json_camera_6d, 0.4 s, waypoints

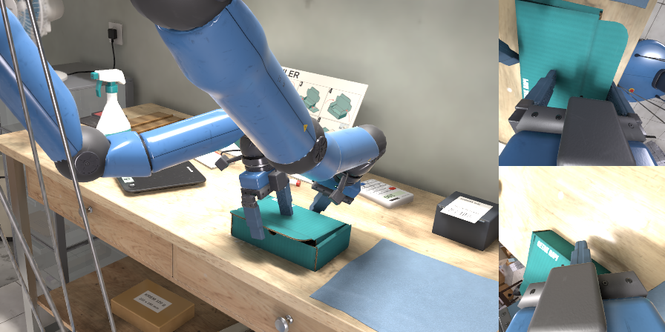R 150 99 1262, -40 65 64, 91 38 17, 0. L 47 113 1142, 19 92 34, -60 39 -70, 94. Base. Camera 597, 5 -93 -37
{"right": {"position": [0.150, 0.099, 1.262], "rotation": [0.136, -0.652, 0.746, 0.907, 0.384, 0.171], "gripper": 0.000}, "left": {"position": [0.047, 0.113, 1.142], "rotation": [0.779, 0.069, -0.623, -0.596, 0.389, -0.703], "gripper": 0.094}, "base": [0.000, 0.000, 0.000]}

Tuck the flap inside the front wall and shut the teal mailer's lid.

{"right": {"position": [0.142, 0.107, 1.256], "rotation": [0.150, -0.651, 0.745, 0.906, 0.391, 0.159], "gripper": 0.000}, "left": {"position": [0.051, 0.121, 1.150], "rotation": [0.752, 0.084, -0.654, -0.607, 0.477, -0.636], "gripper": 0.094}, "base": [0.000, 0.000, 0.000]}
